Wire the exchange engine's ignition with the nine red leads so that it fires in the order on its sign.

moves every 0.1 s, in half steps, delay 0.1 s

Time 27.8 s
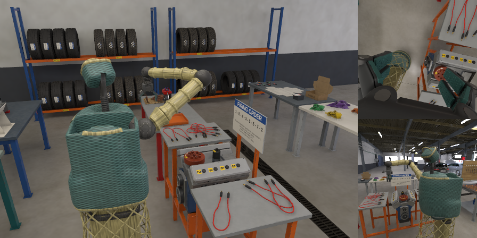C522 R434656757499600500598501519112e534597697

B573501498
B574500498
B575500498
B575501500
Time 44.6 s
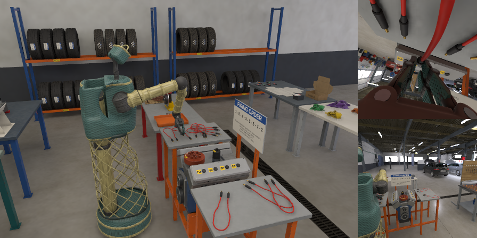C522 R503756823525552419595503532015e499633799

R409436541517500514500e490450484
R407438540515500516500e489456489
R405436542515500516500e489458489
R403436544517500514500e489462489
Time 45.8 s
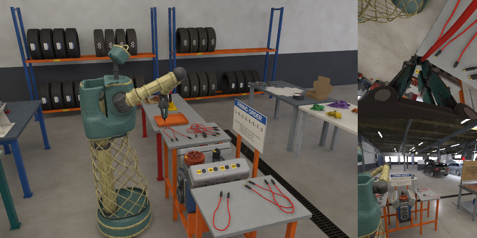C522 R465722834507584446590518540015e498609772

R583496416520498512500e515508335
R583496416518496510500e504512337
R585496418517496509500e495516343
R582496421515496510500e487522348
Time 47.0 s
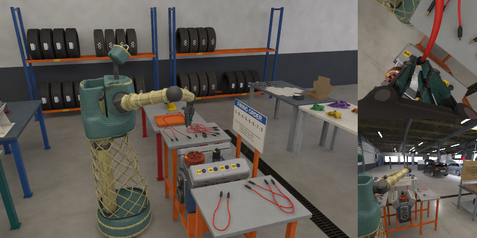C522 R519720780486598485581520556015e485626684

R586496419520496506500e463536433
R586494419520496506500e467534443
R585496418518496507500e471532453
R583496419518496507500e477532461
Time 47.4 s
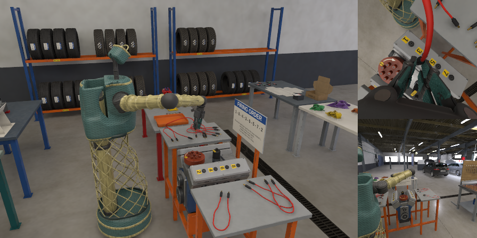C522 R538720762481598499578516561015e478634671

R583496419518496505500
R582494421518496505500
R580494422518496507500
R583496422518496507500e507524502
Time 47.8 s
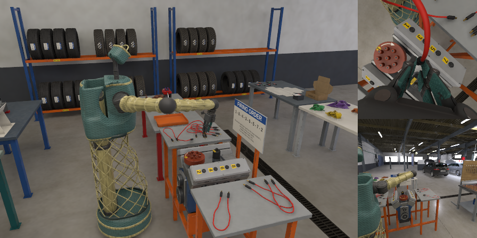C522 R555719744476596513575510565015e476639667

R585498421520496506500e514526509
R583498419520496506500e520522517
R575502428517496506500e528526526
R560508444514496506500
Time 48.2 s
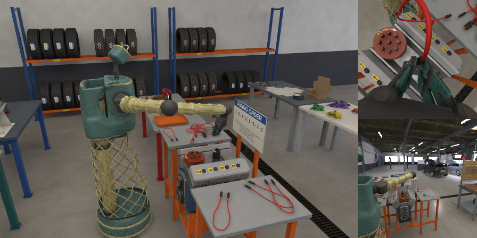C522 R573719726470592526573504568015e480645670

R539522465511498503500
R520534486507498502500
R501544501504498501500
R488550514504500501500
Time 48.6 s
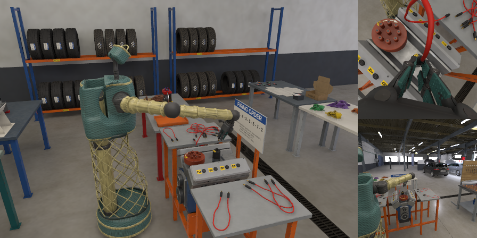C522 R579726721468589531571501570015e484650674

R483550517504500501500
R486540514
R490526510
R493516507
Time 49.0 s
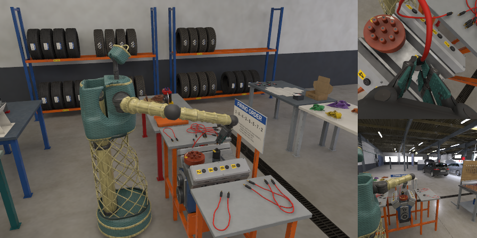C522 R576735724467588533571501570015e484653674

R496506504
R497500503
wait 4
R497496503
R497496503503500500500
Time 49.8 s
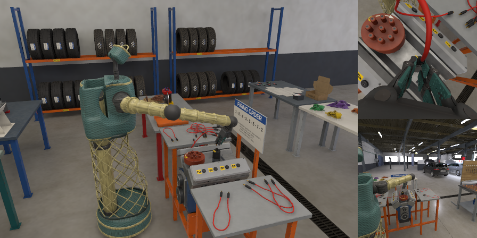C522 R576736724467588533571500570015e484653674

hold
hold
hold
R503510506
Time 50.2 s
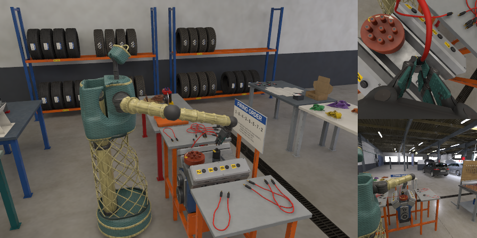C522 R575736724467588534571499570015e483653673

R504522507499500501500
R507528507
R507526507e511520511
R501518507
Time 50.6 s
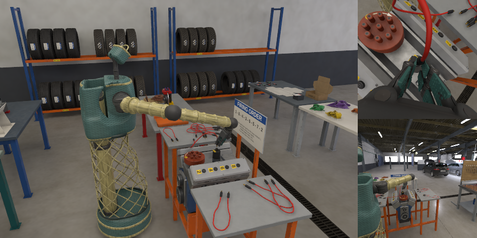C522 R577739725467588534571500570015e485655675

R497508506
R496500504
R496502504
R496504504
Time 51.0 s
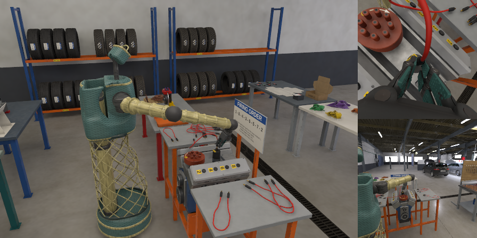C522 R577742726467588534572500570015e486657676

R497506503
R500506500
R500508500
hold
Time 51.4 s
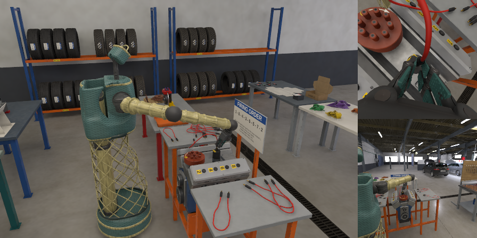C522 R577743726467588534571500570015e486657676

R499506501
hold
hold
R500506503
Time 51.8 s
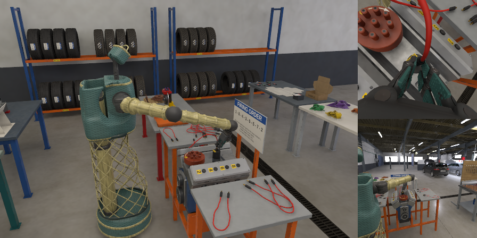C522 R577744726467588534571500570015e486657676

R500510503
R500510503
hold
R499508501
hold
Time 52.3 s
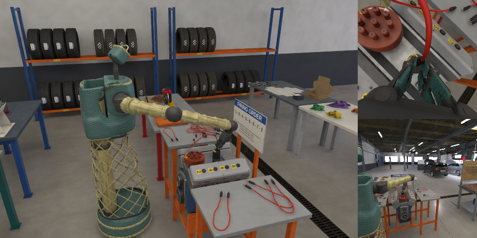C522 R577745726466588534571501570015e486658677

R499510501
R500518503
R500526503
R500530503
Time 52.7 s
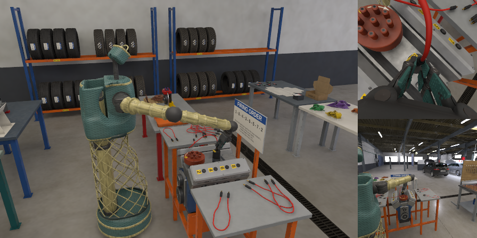C522 R577746726466588534571501570015e487658677

R499534501500500497500
R497538500501500496500
R496540501502500493500
R497534503496500496500
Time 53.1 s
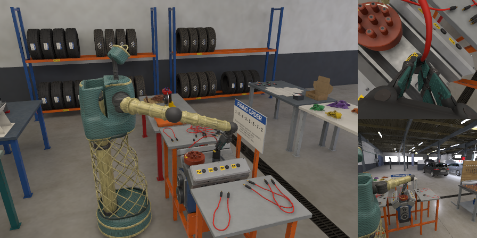C522 R577747726467587536571498570015e487659677

R499534504489502497500
R500534506489502503500
R503536506493500507500
R503536503497500503500
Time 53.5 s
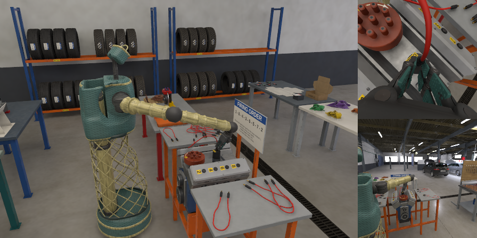C522 R577748726465588534571501570015e487659678

R501534501501502499500
R500522500500502494500
R499508501496502493500
R500498503
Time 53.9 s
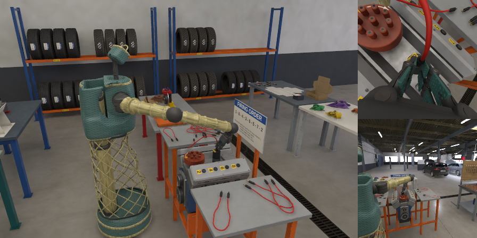C522 R577748726465586536571500570015e488660679

R500492503496500496500
hold
R500492503
hold
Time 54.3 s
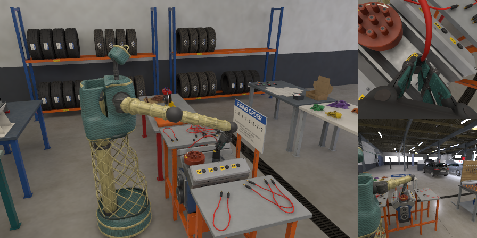C522 R576748726466588534571500570015e487658677

hold
R500492503499500499513
hold
hold
hold
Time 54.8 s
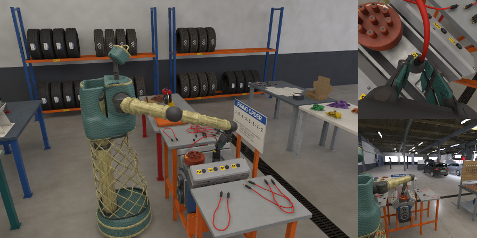C522 R577746726467588533571500570028e487657677

hold
hold
hold
hold
R501490499
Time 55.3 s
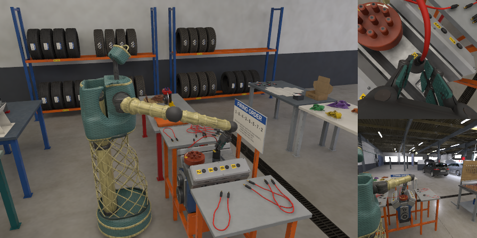C522 R577747726467588533571500570028e486657677

R507478493
R514460486e501494501
R520444481e500488503
R526428475e504482507
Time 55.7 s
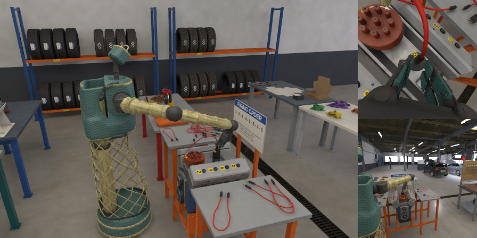C522 R578742724467588533571500570028e486656677

R527418474500502500500
R527410476500506503500
R520412483499512504500
R511412497496522507500
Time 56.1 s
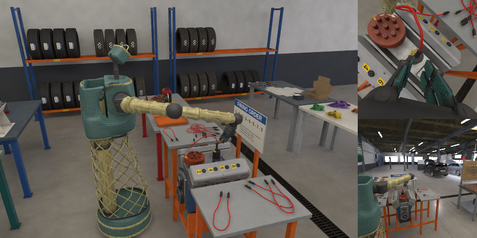C522 R584725718467588534573500569028e487651679

R501414507494530511500
R493416518494540514500e485470487
R485420525494546517500e478470480
R483422528494548517500e481468480
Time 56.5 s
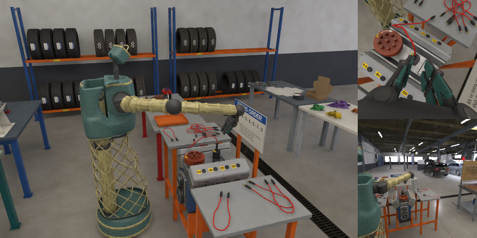C522 R585707719469587538586508551028e486644678

R483424528494546517500e478470480
R480430534495546518500
R475438541495548521500
R471456548497548523500
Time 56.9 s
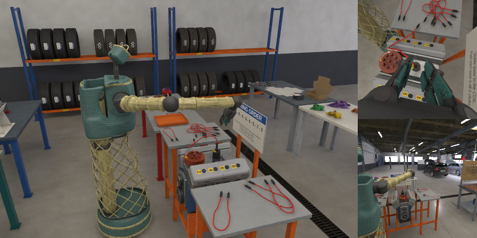C522 R581690726473585546596524514028e480636672

R465472556498548524500
R461490566498548524500
R456502573498548524500
R455506574498546524500e476500476
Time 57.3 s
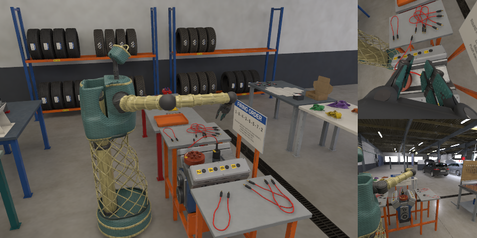C522 R575685737475582552591538483028e476633669

R455506571500544525500e481500480
R456506573500544525500e485498484
R456508573500544528500e485494487
R455508574501544530500e487496490
